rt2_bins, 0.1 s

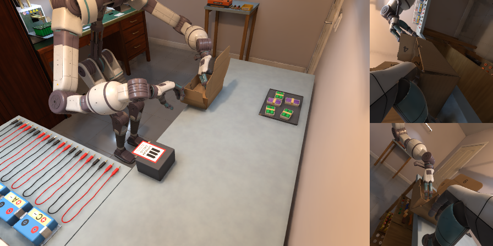R 644 -226 918, 28 34 -90, 20 90 40, 46, tips 21 25 153, 30 91 155, 6 91 154. L 723 96 864, 65 -5 -76, 1 100 -5, 80, tips 21 -7 153, 30 -108 154, 5 -108 154. Base. Camera 1125 -1015 1582, -36 66 -66, 88 47 -1

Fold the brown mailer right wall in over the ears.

0 132 133 133 115 123 131 158 128 128 128 128 128 128 128 128 128 128 128 128 128 128 128 80 128 128 128 128 128 128 128 128 128 128 128 128
